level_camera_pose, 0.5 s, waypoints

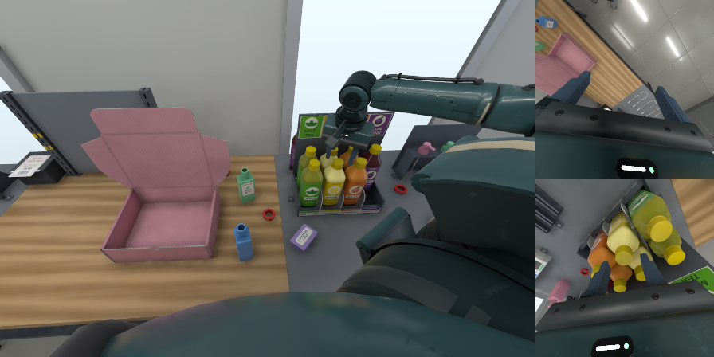R 203 405 479, 9 98 18, -91 1 42, 52. L -480 -40 4, 0 100 0, -81 0 -59, 110. Base. Head -36 46. Camera 624, 0 72 70, 100 0 0
R551601370509598518409501542052 L380490251500600500419500441110 B500500500 E500500

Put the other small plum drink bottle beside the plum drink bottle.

R548582372499600510401501485052
